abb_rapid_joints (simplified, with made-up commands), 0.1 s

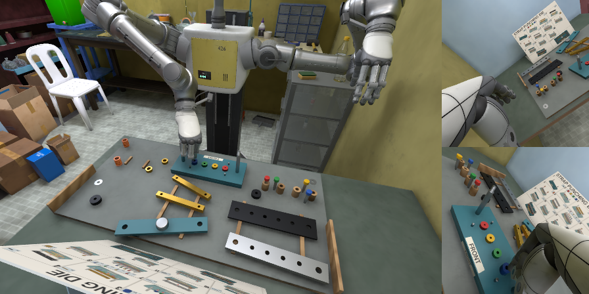R joints 114 32 -106 93 -106 44 -114, 613 78 62, 8 -8 -99, 86 51 3, 0, tips 23 48 87, 19 51 134, 7 47 80, -11 44 71. L joints -3 85 48 126 92 -98 31, 429 521 275, 0 0 -100, -100 0 0, 104, tips 9 10 133, 25 -112 135, 7 -113 135, -11 -113 131. Torso joints 618. Base. Camera 1085 298 517, -75 -20 -63, -27 96 2
T_ROB_R: MoveAbsJ [113.6,31.5,-106.1,93.4,-105.5,43.9,-113.8], v10, fine, tool0;
T_ROB_R: g_MoveTo 0.0;
T_ROB_R: Set_thumb [22.5,47.8,86.9];
T_ROB_R: Set_index [19.1,51.2,134.4];
T_ROB_R: Set_middle [6.6,47.4,80.5];
T_ROB_R: Set_ring [-10.8,43.5,71.5];
T_ROB_L: MoveAbsJ [-3.1,84.9,47.8,125.6,91.7,-98.2,31.5], v10, fine, tool0;
T_ROB_L: g_MoveTo 103.7;
T_ROB_L: Set_thumb [8.8,9.9,133.1];
T_ROB_L: Set_index [24.9,-112.5,134.8];
T_ROB_L: Set_middle [6.5,-112.6,135.3];
T_ROB_L: Set_ring [-11.4,-113.2,131.3];
Set_torso [618.1];
Set_base [0.0,0.0,0.0];

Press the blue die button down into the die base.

T_ROB_R: MoveAbsJ [113.5,31.5,-106.1,93.6,-105.8,43.9,-113.3], v20, fine, tool0;
T_ROB_R: Set_thumb [22.1,47.1,86.8];
T_ROB_R: Set_index [18.6,51.5,134.3];
T_ROB_R: Set_ring [-10.7,43.5,71.4];
